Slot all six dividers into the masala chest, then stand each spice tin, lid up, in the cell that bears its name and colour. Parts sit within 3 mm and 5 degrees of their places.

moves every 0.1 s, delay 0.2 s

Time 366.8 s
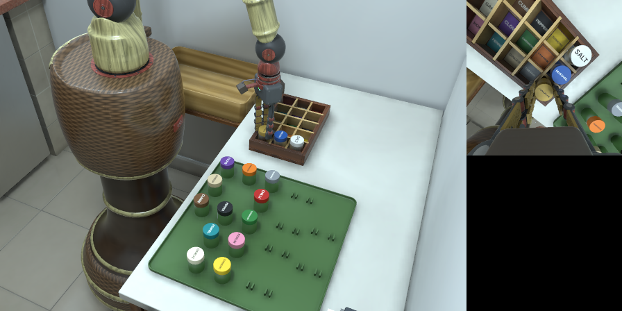C542 R518723530500600500536500407039e480556537

hold
R499500499
hold
hold
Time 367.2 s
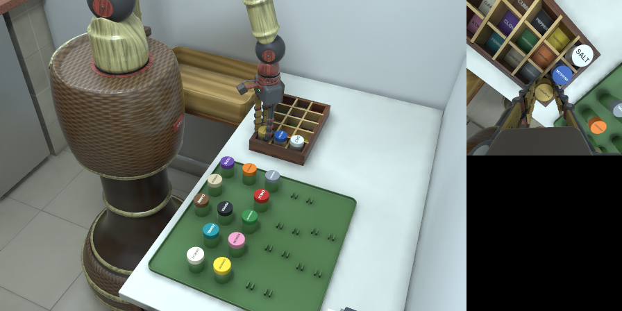C542 R518724530499600500536500407040e480557537

R499498500
hold
hold
hold
R499491499
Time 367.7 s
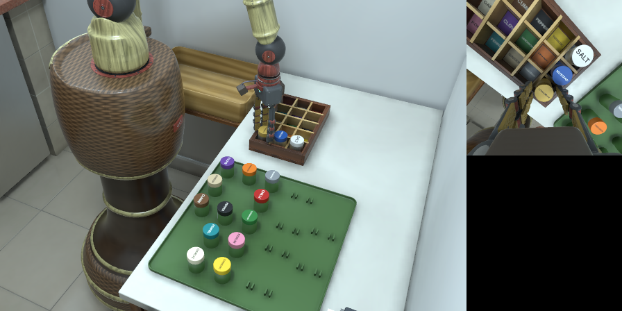C542 R518724530499600500536500407055e480557537

R498482498
R496475490
R493475479
R490483464
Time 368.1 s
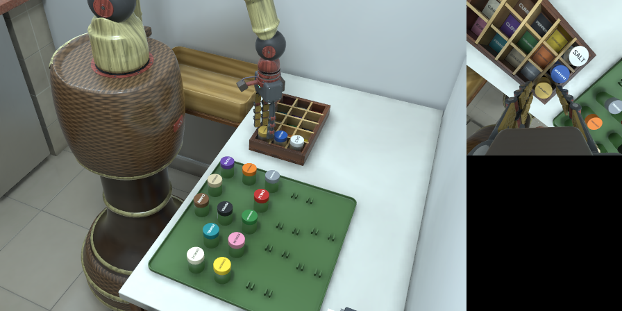C542 R518720530500600500536500407055e478554537

R487493452
R485499446
R485500446
R485499446
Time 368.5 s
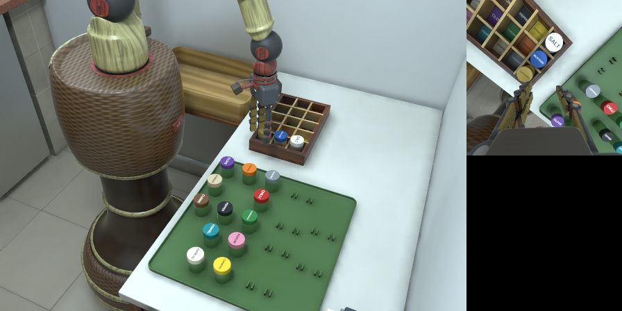C542 R514714513500600501536501407055e472550529

R485499446
R485499446
R485499446
R485499446
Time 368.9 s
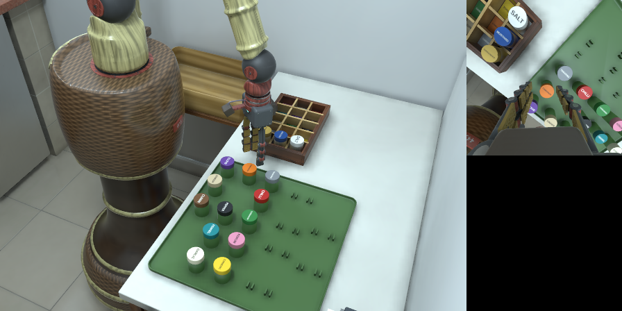C542 R508714490500600501536501407055e468551515

R485499447
R485499447
R485499447
R485499447
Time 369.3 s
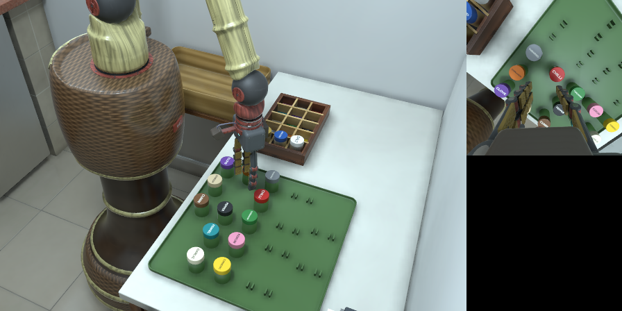C542 R503714466500600501536501407055e464554503

R485499447
R486498447
R486498447
R486499447
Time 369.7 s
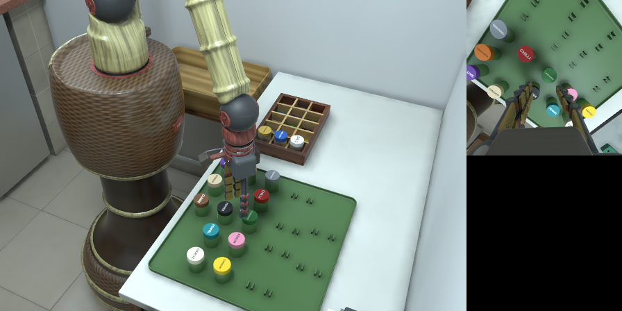C542 R497714443500600501536501407055e459558490

R486499448
R486501450
R487504454
R491509468
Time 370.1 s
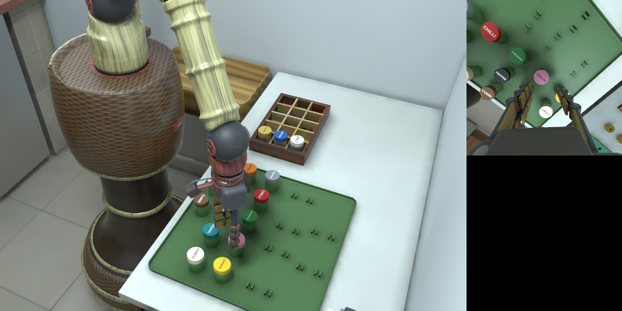C542 R492714420500600501536501407055e455564479

R495511483
R498507495
Re504499494
hold
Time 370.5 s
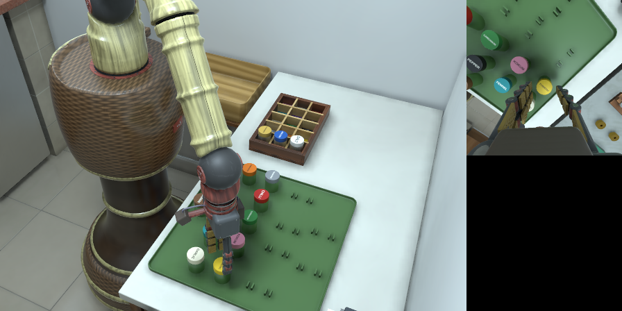C542 R488719407500600501536501407055e454572470

hold
R500507501
R500515502499500500481
R500516503
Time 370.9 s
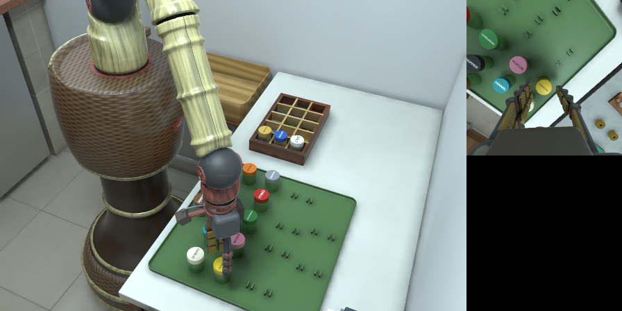C542 R489719407500600500536500407055e454571469

R500511502
R499504501
hold
hold
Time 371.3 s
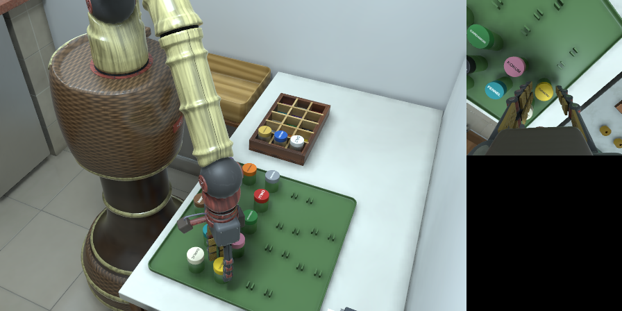C542 R489726408500600500536500407051e456576468

hold
hold
R500498501500500500496
hold
R500494501
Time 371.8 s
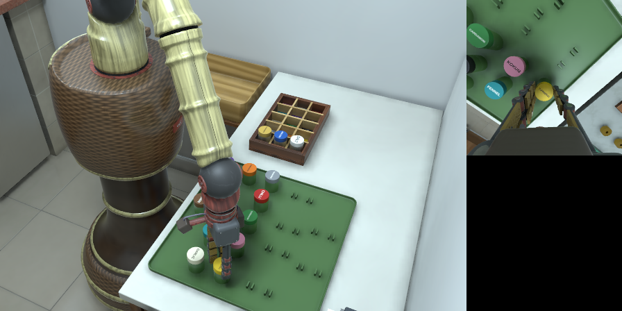C542 R489726408500600500536500407039e455576467

R499487501
R499475501
R500462502
R504457510
